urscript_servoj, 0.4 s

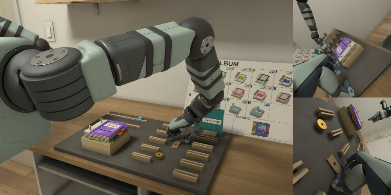R joints 108 30 8 77 -27 -35 -107, 540 -244 20, 21 1 -98, -4 100 0, 9, tips 14 24 90, 15 54 92, 5 36 56, -8 34 50. L joints 124 39 35 106 15 -32 -105, 458 139 126, 0 -1 -100, 1 100 -1, 24, tips 13 -14 91, 14 -64 91, 5 -36 62, -8 -34 55. Torso joints 710. Base. Camera -209 -526 470, 83 45 -33, 47 -88 -3
servoj([1.8791, 0.5187, 0.1376, 1.3359, -0.4654, -0.6111, -1.8662]) # right
rq_move(227) # right
set_thumb([0.014, 0.024, 0.090]) # right
set_index([0.015, 0.054, 0.092]) # right
set_middle([0.005, 0.036, 0.056]) # right
set_ring([-0.008, 0.034, 0.050]) # right
servoj([2.1669, 0.6762, 0.6053, 1.8424, 0.2534, -0.5527, -1.8244]) # left
rq_move(180) # left
set_thumb([0.013, -0.014, 0.091]) # left
set_index([0.014, -0.064, 0.091]) # left
set_middle([0.005, -0.036, 0.062]) # left
set_ring([-0.008, -0.034, 0.055]) # left
set_torso([0.710])
set_base([0.000, 0.000, 0.0000])

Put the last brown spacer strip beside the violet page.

servoj([2.0604, 0.4599, 0.1073, 1.5617, -0.4165, -0.5206, -1.8252]) # right
rq_move(237) # right
set_thumb([0.015, 0.026, 0.089]) # right
set_index([0.016, 0.050, 0.090]) # right
set_middle([0.005, 0.038, 0.056]) # right
set_ring([-0.008, 0.035, 0.050]) # right
rq_move(179) # left
set_middle([0.005, -0.037, 0.062]) # left
set_ring([-0.008, -0.033, 0.055]) # left
set_base([0.000, 0.000, 0.0003])
